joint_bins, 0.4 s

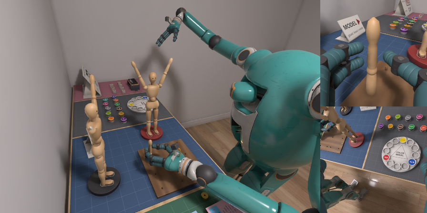R joints 41 91 5 67 123 -99 60, 442 -500 419, 43 61 -67, 61 -74 -28, 126, tips 0 -75 146, 12 74 147, -12 74 147. L joints 20 41 -32 105 -143 7 -87, 530 110 88, 77 -63 -10, -63 -78 -2, 26, tips 0 22 146, 12 -21 147, -12 -21 147. Torso joints 482. Base. Camera 533 623 584, -5 -87 -49, -100 4 4

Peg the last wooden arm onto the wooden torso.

128 128 128 128 128 128 128 255 128 128 128 128 128 128 128 128 128 128 128 128 128 128 128 128 19 128 123 128 128 132 128 128 133 128 128 128 128 128
